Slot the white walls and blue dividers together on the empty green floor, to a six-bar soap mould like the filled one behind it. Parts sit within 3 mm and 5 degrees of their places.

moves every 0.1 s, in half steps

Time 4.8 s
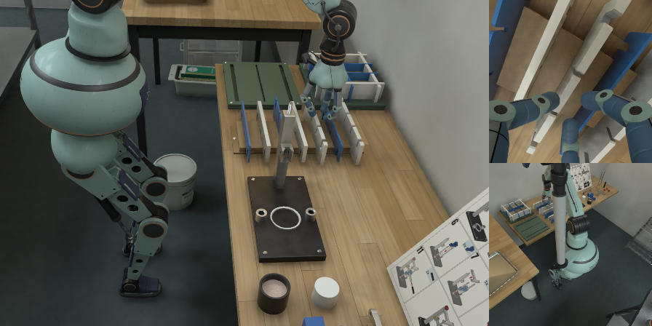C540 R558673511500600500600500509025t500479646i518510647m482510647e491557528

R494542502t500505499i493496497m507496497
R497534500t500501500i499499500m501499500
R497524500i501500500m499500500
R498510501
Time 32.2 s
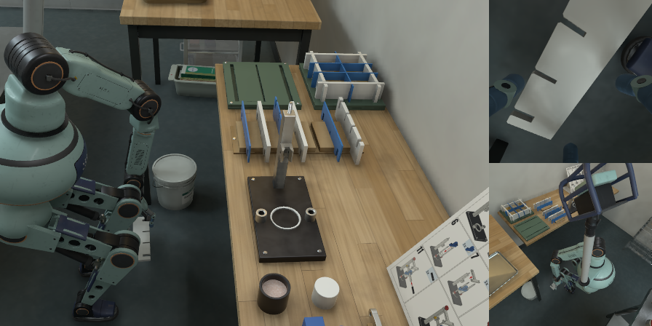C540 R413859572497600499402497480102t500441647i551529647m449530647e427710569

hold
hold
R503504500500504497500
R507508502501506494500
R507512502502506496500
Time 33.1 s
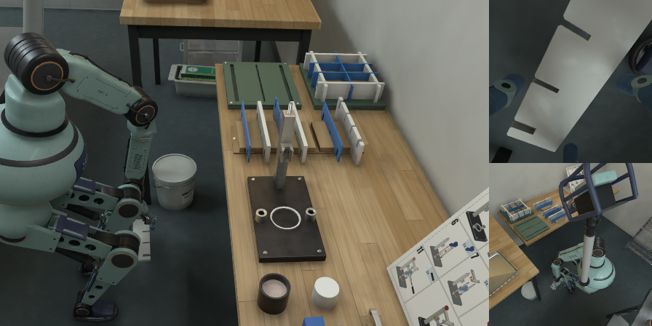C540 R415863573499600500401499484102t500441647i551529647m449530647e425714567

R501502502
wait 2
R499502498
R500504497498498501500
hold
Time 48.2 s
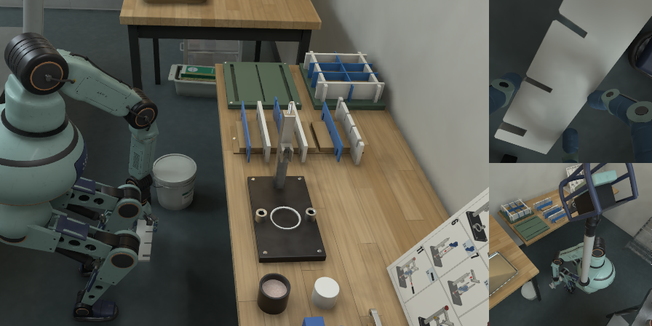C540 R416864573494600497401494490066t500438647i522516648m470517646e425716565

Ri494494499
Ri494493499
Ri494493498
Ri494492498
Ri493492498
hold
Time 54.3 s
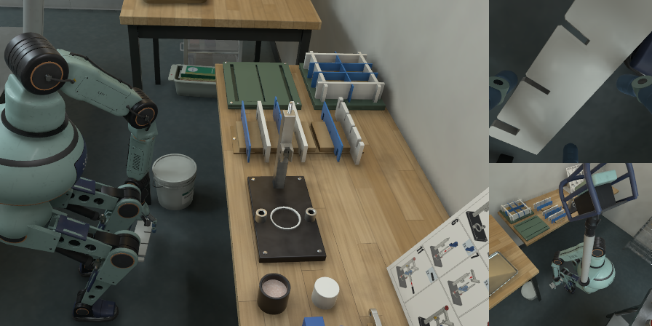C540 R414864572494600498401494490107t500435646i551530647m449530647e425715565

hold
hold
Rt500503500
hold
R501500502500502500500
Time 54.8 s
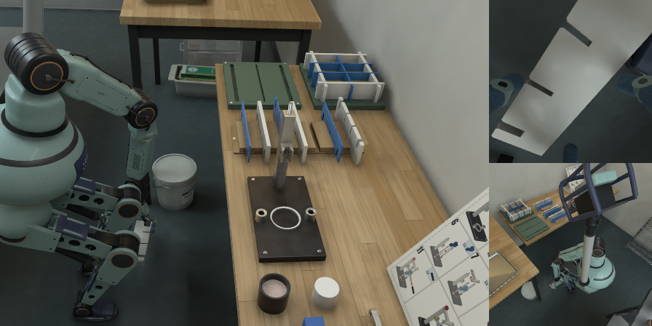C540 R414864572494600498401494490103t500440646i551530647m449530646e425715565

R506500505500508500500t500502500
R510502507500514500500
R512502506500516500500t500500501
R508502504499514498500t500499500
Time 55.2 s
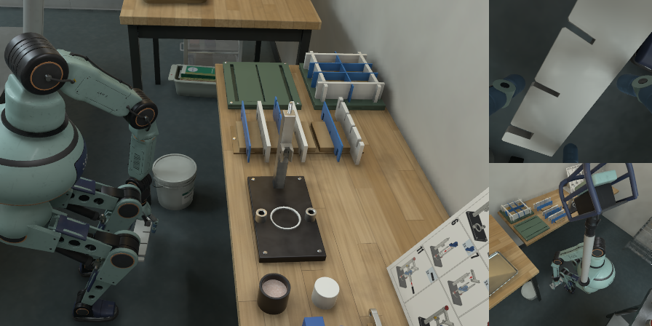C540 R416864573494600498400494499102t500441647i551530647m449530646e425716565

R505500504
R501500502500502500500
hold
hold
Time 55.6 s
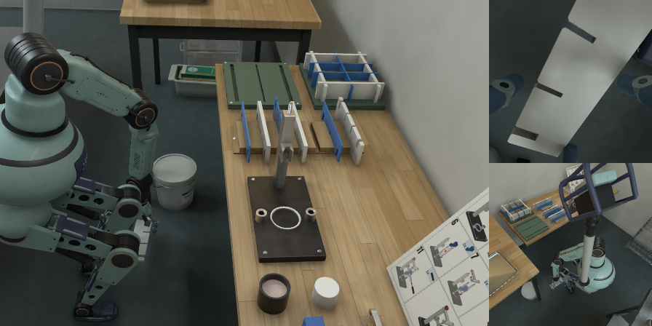C540 R416864573494600498400494502103t500440646i551530647m449530646e425716565

Rt500512500
hold
Rt500511500
Rt500509500
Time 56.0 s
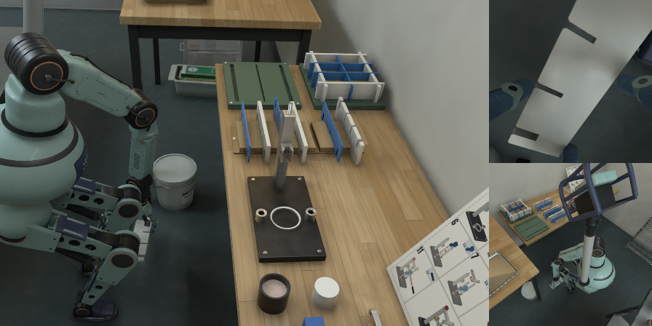C540 R416864573494600498400494502096t500451647i551530647m449530646e425716565

Rt500510500
Rt500510499
Rt500511499
Rt500512498
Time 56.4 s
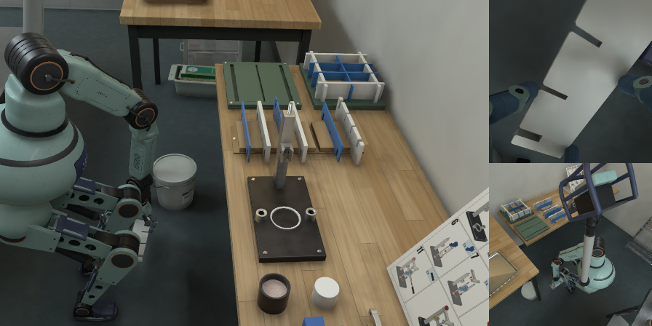C540 R416864573494600498400494502094t500456647i552532646m448532646e425716565

hold
Rt500511498
hold
hold
R500500500
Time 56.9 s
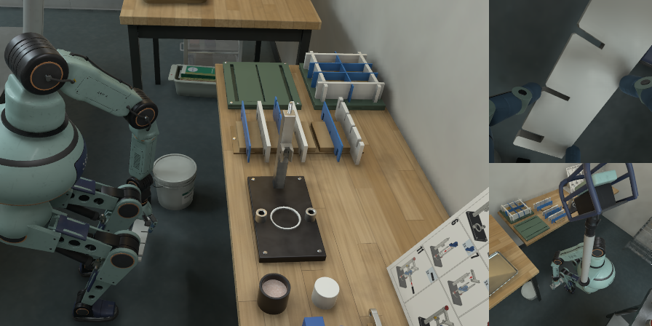C540 R416864573494600498400494502094t500459647i552533646m448534646e425715565

R500498500
R500494500
R500492500
R503490500
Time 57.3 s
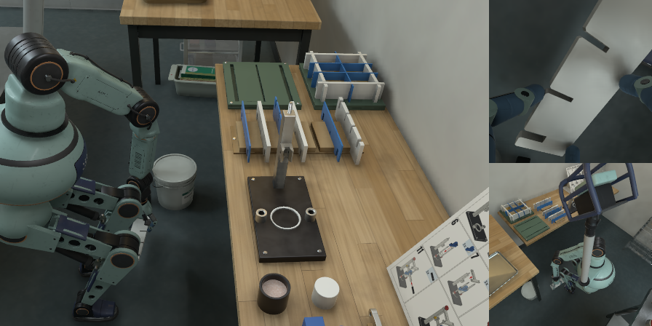C540 R416863573494600498400494502089t500465646i552531646m447532646e426714566

R504486502
R504482502
R504482502
R504488502
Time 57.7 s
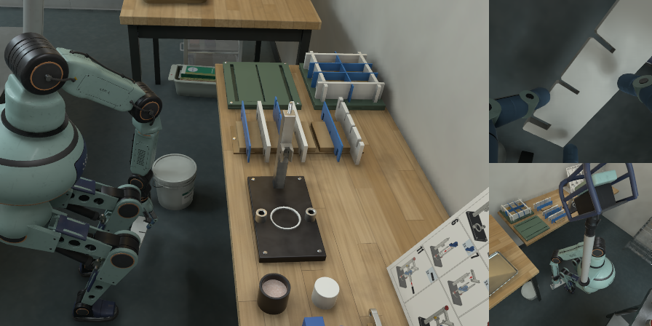C540 R418859574494600499400494502085t500468645i552531647m448530646e428711567

hold
hold
R500500500t500491501i497498500m503498500
Rt500489501i492495500m508495500
Rt500489501
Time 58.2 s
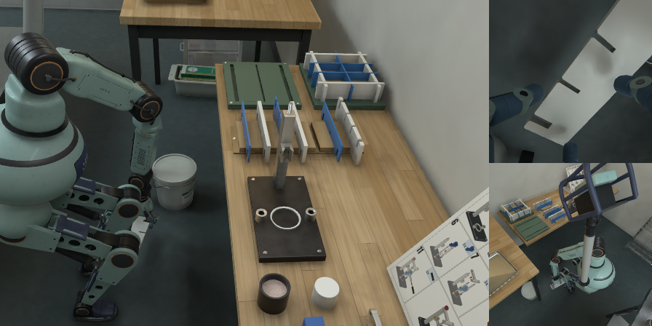C540 R418859574494600499400494502084t500459646i547528647m453527646e429710567

Rt500489501i492495500m508496500
Rt500489500i493496500m507496500
Rt500489500i494496500m506497500
Rt500491500i494496500m506497500
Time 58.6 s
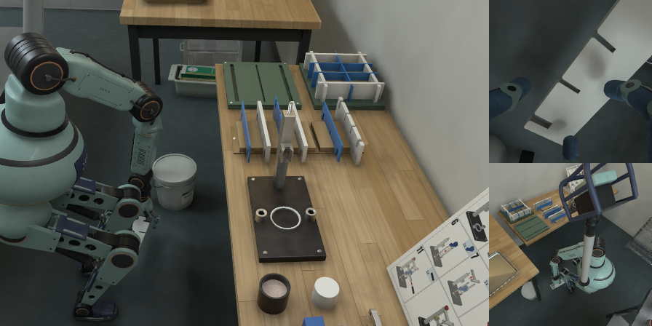C540 R418859574494600499400494502081t500446646i539523647m461523646e429710567

Ri494497500m505497500
Rt500496500i495497500m505497500
Rt500496500i495497500m505497500
Ri495497500m505497500
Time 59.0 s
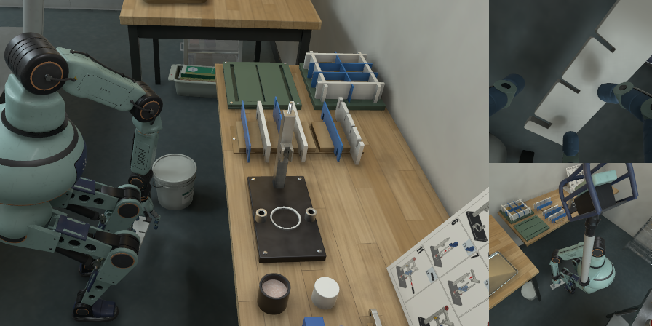C540 R418859574494600499400494502075t500440647i533519647m467520646e429710567

Rt500497501i495497500m505497500
Rt500495500i495497500m504497500
Rt500499501i497498501m503498501
Rt500498501i497498501m503498501
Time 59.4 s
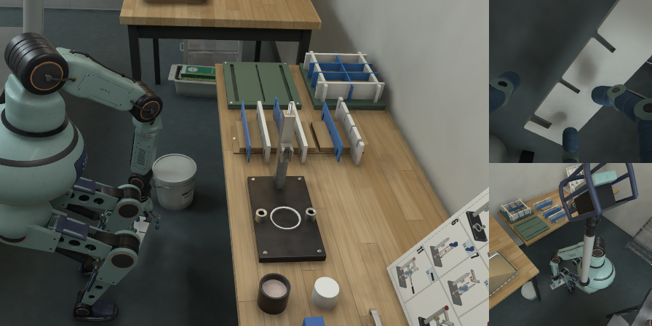C540 R418859574494600499400494502070t500437647i528516647m471517647e429710567

Ri496498501m503498501
Rt500497500i496497500m504498500
Rt500496500i495497500m505497500
Ri495497499m505497500
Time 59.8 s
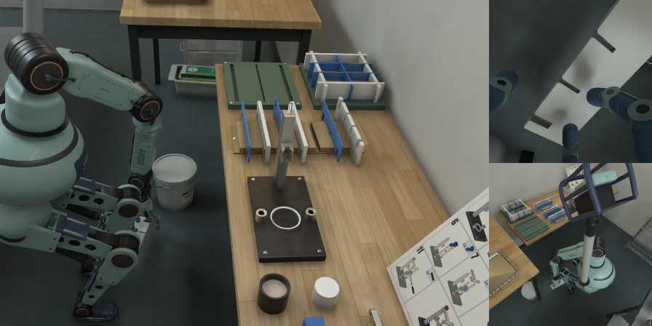C540 R418859574494600499400494502065t500433648i523513648m476514647e429710567

Rt500497500i494497499m505497499
Rt500497500m505497499
Rt500497500
Rt500497500
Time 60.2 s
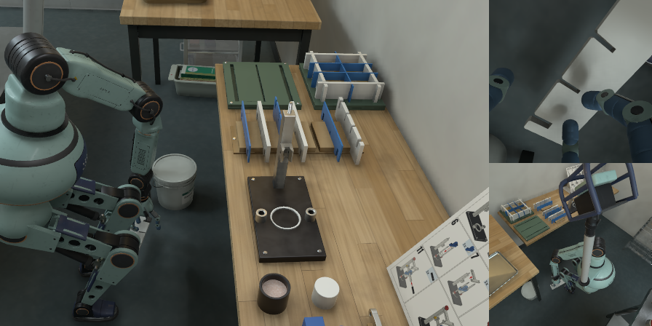C540 R418859574494600499400494502061t500428648i519511647m481511646e429710567

Rt500497500
Rt500497500
R498498504t500497500
R482494523500508497500t500496499
R467488542500514493500t500496499
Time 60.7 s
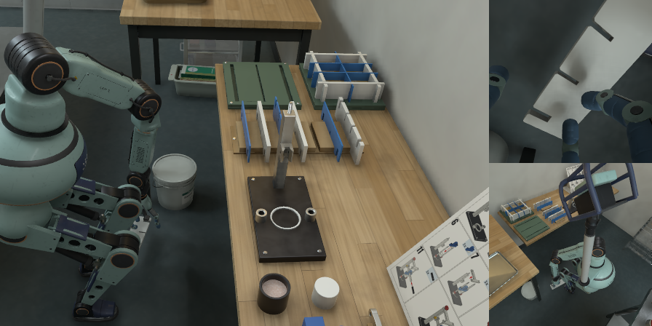C540 R415858577496600499400496506064t500423647i518511647m481511646e428710569

R463484550501516492500t500496499
R468486544502516493500
R480492527t500497499
Rt500497499
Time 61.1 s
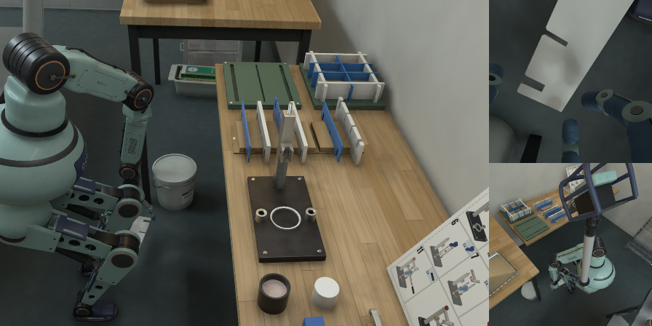C540 R410856585500600500401500515066t500420646i518511647m481511646e420707578

R500500503500500500500
Rt500498500
Rt500498500
R502502499t500498500
R500512500e502512499
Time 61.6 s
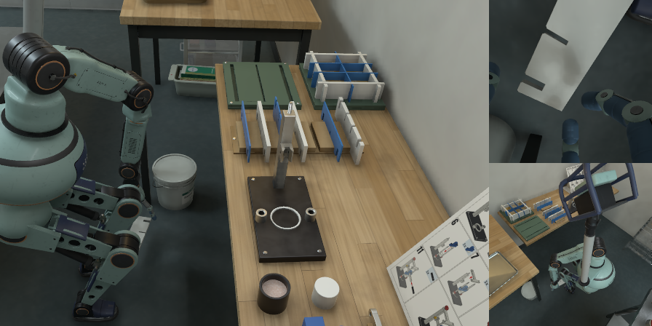C540 R410856585500600500401500515068t500416646i518511647m481511646e420707578

R499524498e504526502
R499532498e508532504
R501526502e508526504
hold
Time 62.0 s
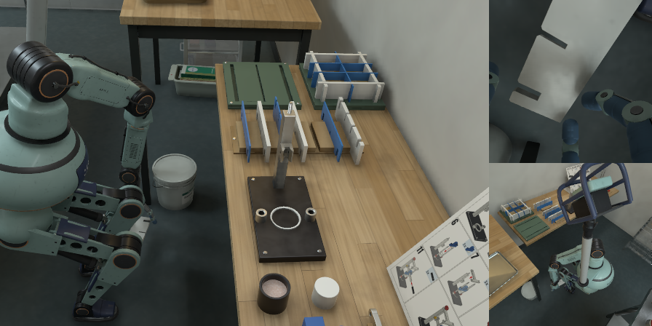C540 R409862585500600500401500515069t500415646i518511647m481511646e421713578

hold
hold
hold
hold
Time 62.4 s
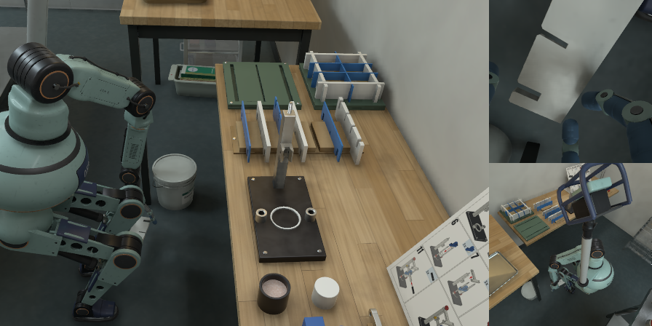C540 R409862585500600500401500515069t500415646i518511647m481511646e421713578

R500506500t500502500
R498514501
R498514501t500501500
R501510502
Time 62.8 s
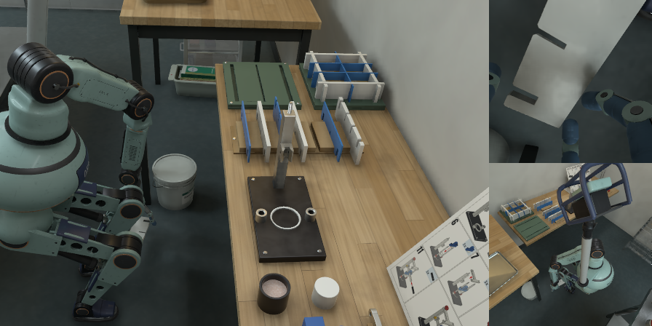C540 R409864585500600500401500515068t500417646i518511647m481511646e420716577

R501508502
hold
R500502500
hold
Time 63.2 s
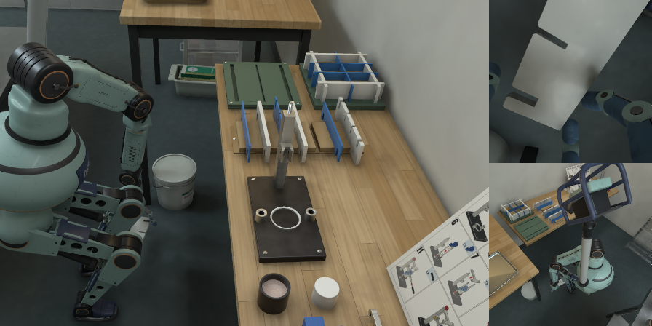C540 R409865585500600500401500515068t500417646i518511647m481511646e420717577

hold
Rt500508501
Rt500519505
Rt500526505
Rt500526503
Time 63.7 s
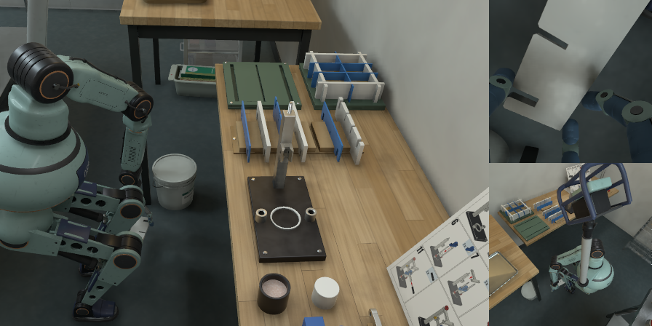C540 R409865585500600500401500515057t500433650i518511647m482511647e420717577

Rt500526501
Rt500526500i499496499m500495500
Rt500527499i499491498m500489499
Rt500527498i498485497m502485498
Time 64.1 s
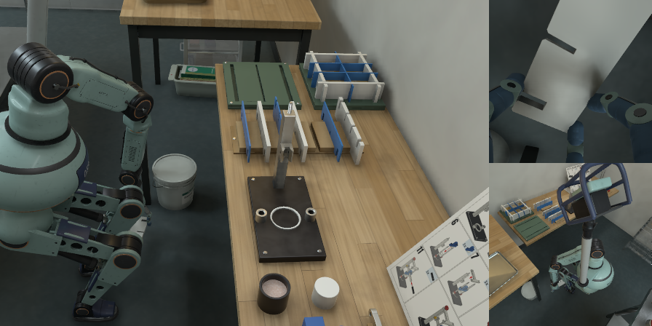C540 R410865585500600500401500514057t500442650i519517647m482517648e420716577

Rt500527498i495484496m505484496
Ri494483496m507483495
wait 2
R500496500
R500492500
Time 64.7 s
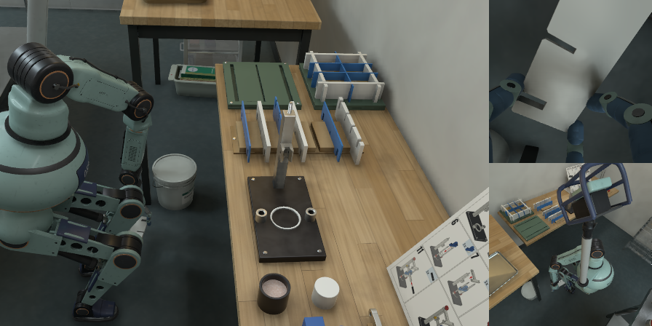C540 R409864585500600500401500515056t500441650i518516648m483517648e420716577

R500486500
R501480502
R505472504
R505466504
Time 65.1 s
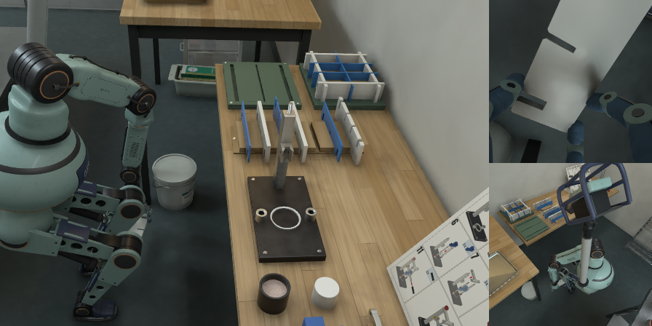C540 R410859586500600500401500515056t500441650i519516648m483517647e422712579

R504474502
hold
hold
hold
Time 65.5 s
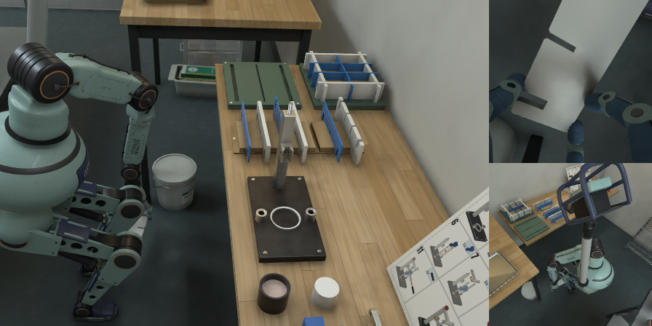C540 R410857586500600500401500514055t500442650i518515648m483517648e423709580

R517498500497496502500
R536494501494492505500
R542492503494492505500
R544494505496492505500
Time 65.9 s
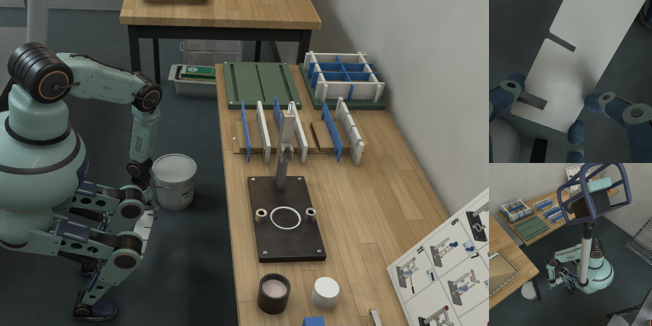C540 R417856586497600496401497510054t500442650i517515648m483517648e427708578

R544494505496492505500
R548494504495492504500
R547494503494490505500
R548490501494490505500
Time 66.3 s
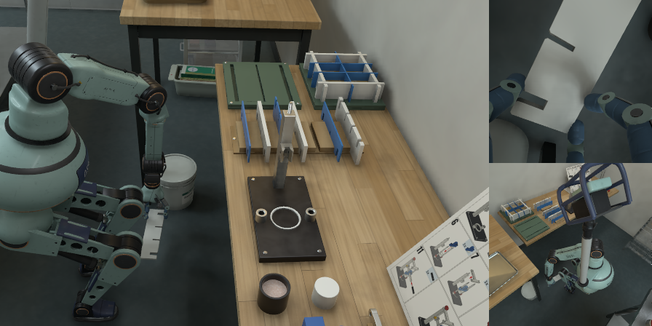C540 R427855586493599492400493504054t500442650i517515648m483517648e431708575

R553486501495490506500
R553482498498490504500
R553476498500488503500
R549472496498488501500
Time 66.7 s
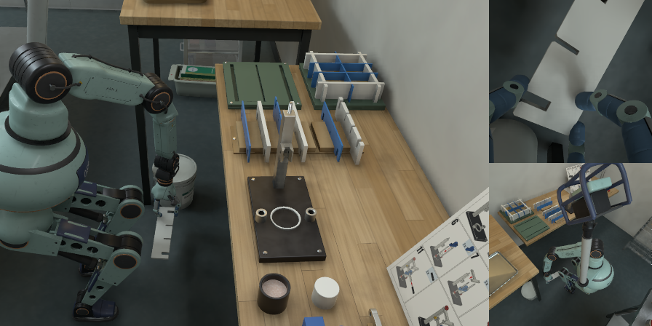C540 R438850586490599490401490496049t500446650i514503645m480521649e437705572

R545468494500490500500t500523498i503505501m508480494
R543464491500490500500m512478492
R540460490500490500500m512479492
R534458489500490500500
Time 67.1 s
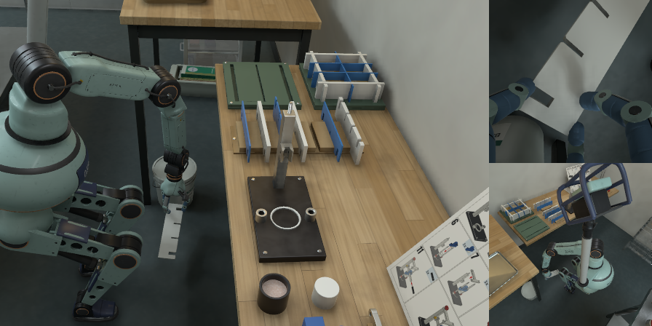C540 R447842584491599490401490489049t500451650i518510646m480519649e443697571

R529458488501490502500m513479492
R526462491501490502500t500516498
R521466492500490500500
R514478495498492501500
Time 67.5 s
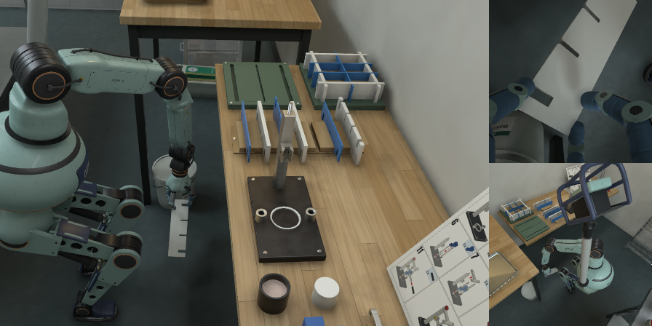C540 R452834582491599490402489481049t500450650i518510646m481519648e448689569

R506492498
hold
hold
hold
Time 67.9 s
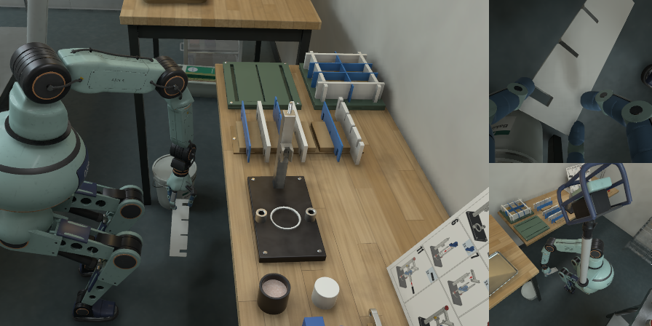C540 R453834582490599490403489480049t500450650i518510646m481519648e449688569

R500494500
R500486500e497486500
R501474502e494476499
R501464502e493464498
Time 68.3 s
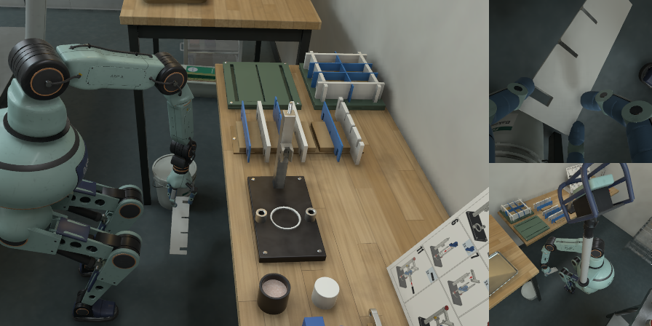C540 R453830582490599490403489481049t500450650i518510646m481519648e449685569

R500456500e494456499
R502452499e496452498
R502456499e496456498
R500462500e494464499
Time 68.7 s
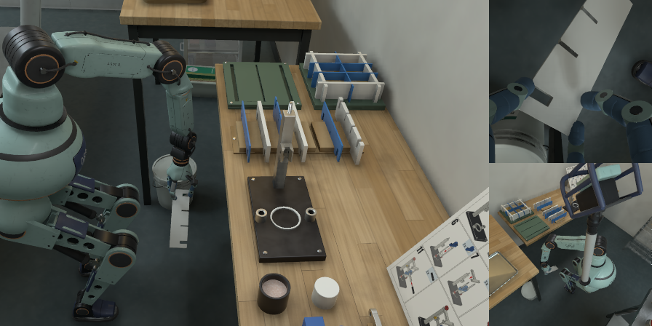C540 R453820582490599490403489480049t500450650i518510646m481519648e448675569

R500462500e494464499
R500460500e496460501
R503458500e498458501
R501462502e498462501
